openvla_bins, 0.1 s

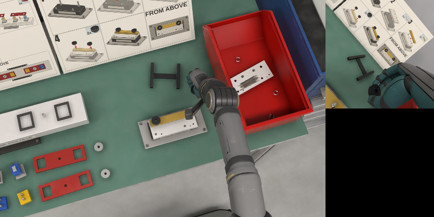R 92 -55 1238, 0 29 96, -32 -91 28, 18, tips 13 22 104, 21 53 105, 6 53 106. Base. Camera 1264, 1 -30 -95

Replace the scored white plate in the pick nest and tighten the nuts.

124 137 125 128 120 100 10 128 128 128 128 128 128 128 128 128 128 128 128
